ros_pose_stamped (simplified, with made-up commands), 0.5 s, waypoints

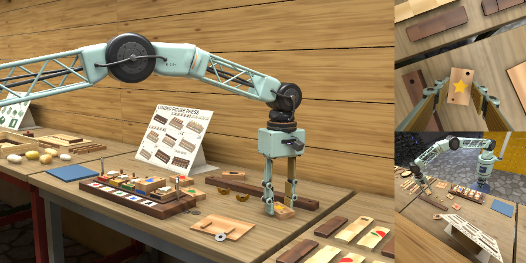R 1012 -480 872, 0 0 -100, -90 44 0, 55. Base. Camera -4 -1063 1306, 73 66 -17, 67 -74 -1
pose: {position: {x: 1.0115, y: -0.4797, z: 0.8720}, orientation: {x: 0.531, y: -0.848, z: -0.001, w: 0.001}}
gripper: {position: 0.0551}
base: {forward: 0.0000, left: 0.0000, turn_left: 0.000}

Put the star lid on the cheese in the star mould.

pose: {position: {x: 1.0090, y: -0.4719, z: 0.9122}, orientation: {x: 0.543, y: -0.839, z: 0.000, w: 0.000}}
gripper: {position: 0.0454}
